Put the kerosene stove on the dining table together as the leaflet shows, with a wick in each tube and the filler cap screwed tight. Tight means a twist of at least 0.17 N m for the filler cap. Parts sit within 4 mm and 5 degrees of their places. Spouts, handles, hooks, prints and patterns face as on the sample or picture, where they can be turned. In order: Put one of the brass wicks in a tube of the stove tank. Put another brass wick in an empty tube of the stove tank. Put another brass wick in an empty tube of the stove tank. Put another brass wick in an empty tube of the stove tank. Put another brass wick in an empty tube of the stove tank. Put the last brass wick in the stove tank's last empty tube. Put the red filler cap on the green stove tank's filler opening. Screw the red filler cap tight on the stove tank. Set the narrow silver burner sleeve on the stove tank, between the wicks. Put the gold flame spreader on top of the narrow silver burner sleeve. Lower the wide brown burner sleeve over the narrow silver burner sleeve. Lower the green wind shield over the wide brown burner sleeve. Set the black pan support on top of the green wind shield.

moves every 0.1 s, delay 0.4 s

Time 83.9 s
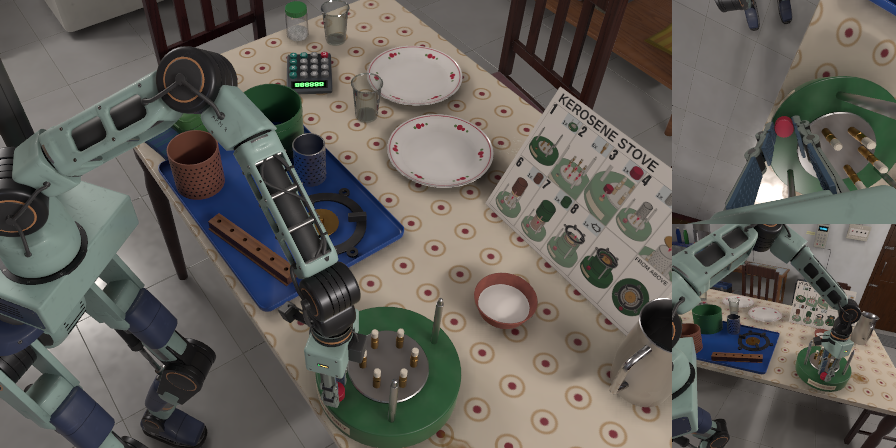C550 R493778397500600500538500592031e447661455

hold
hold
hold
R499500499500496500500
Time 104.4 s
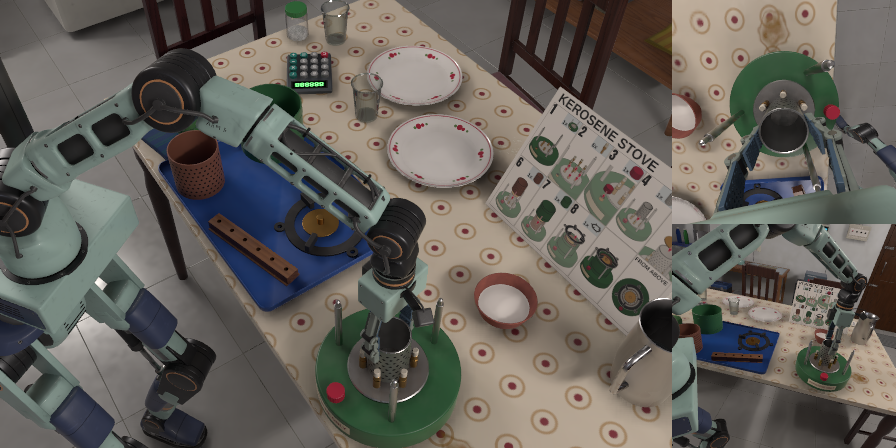C550 R516761411500600501429501430071e443653440

hold
hold
hold
hold
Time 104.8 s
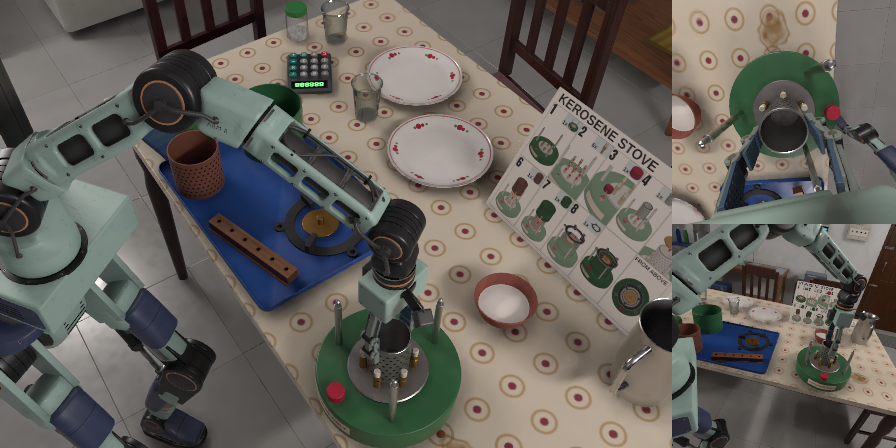C550 R516761411500600501429500430074e443653440

R500493500
R500482500
R499469502500498500500
R497460506500496500500
R494461518500494500500e484480512
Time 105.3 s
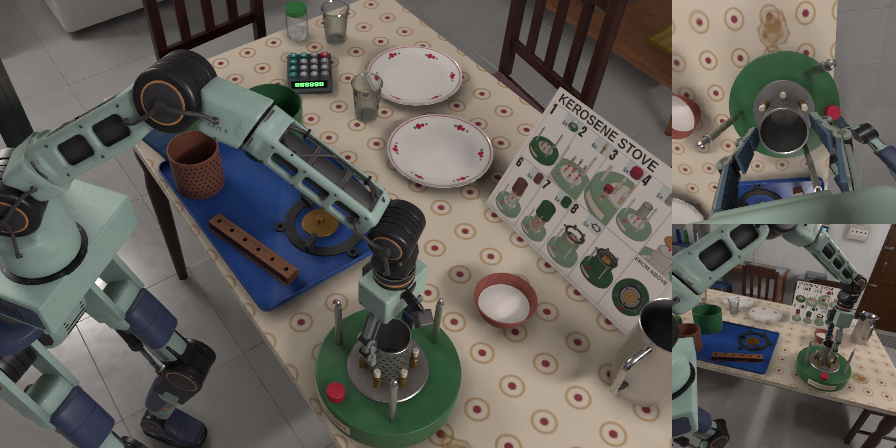C550 R516761411500600501429501430087e442653440

R488473535500492500500e482479520
R484488548500491501500
R483498553500491500500
R483506553500493500460
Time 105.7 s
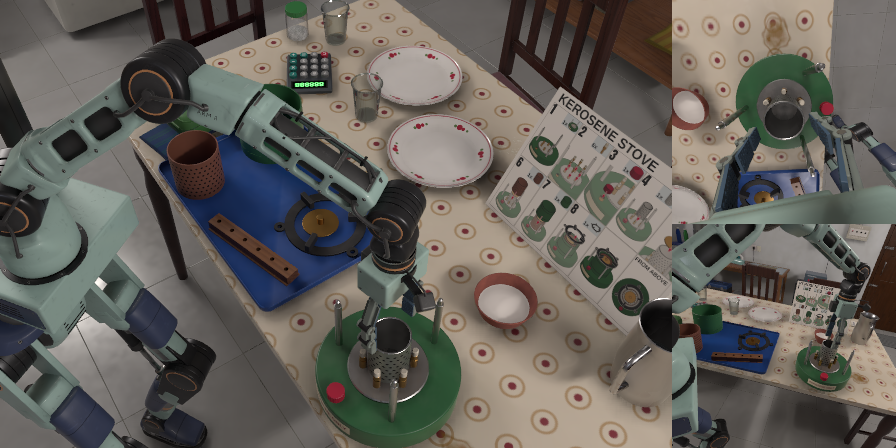C550 R515747413500600501432501427087e437645443

R482511553500494501460
R482513552500494501460
R483515551500494500460
R483517550500495500466
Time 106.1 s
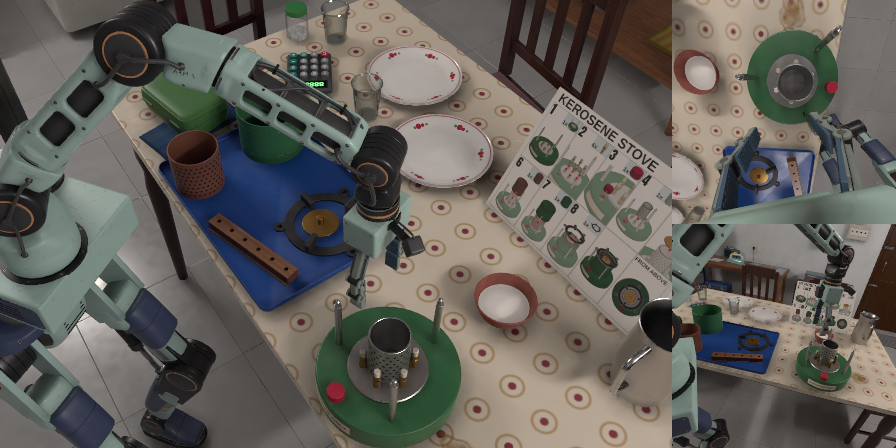C550 R508743433500600501442501419087e428638452

R483519550500495500500
R484521550500495500500
R484522548500495500500
R484524548501494500500
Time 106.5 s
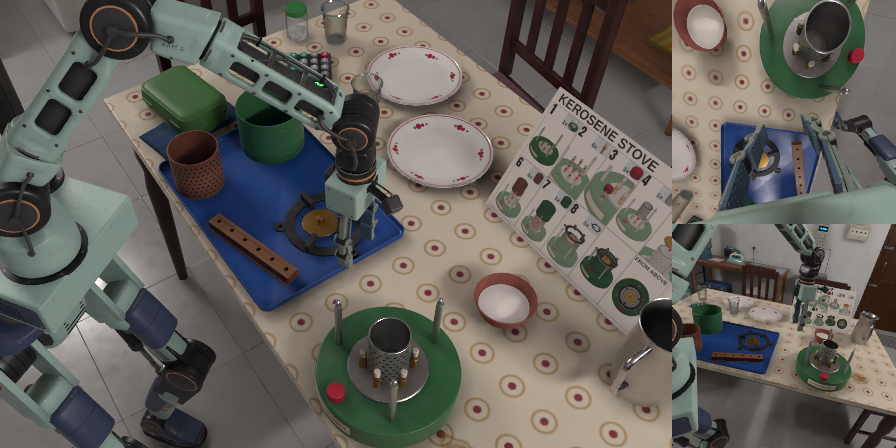C550 R501748453500600500448500414054e424635459

R484526548501494500500
R485527546500494500500
R484530545500494500500e502515527
R486533542500493500500
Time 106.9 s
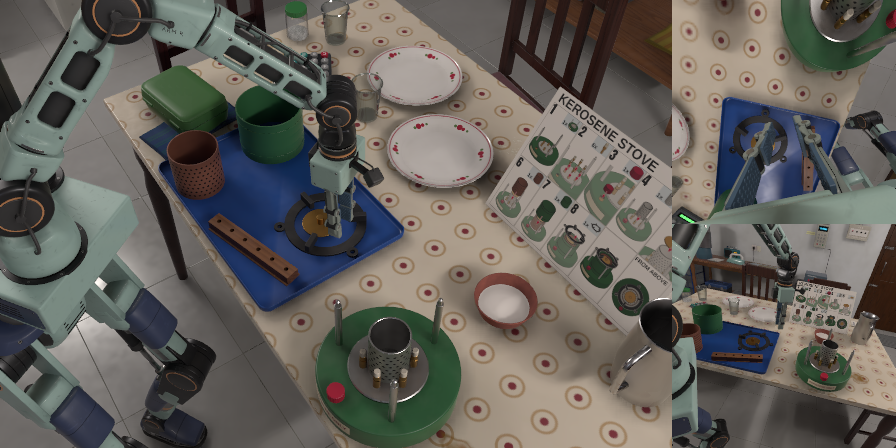C550 R493758477500600500456500410034e422637470

R488536536500492500500
R492535526501493500500
R496529514501495500500
R499518504501497500500
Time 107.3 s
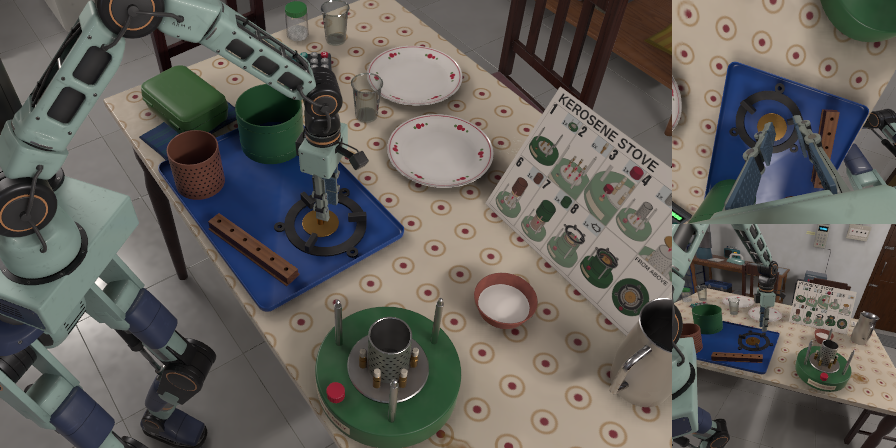C550 R487769494500600500463500407034e422641478

R500508500
hold
hold
hold
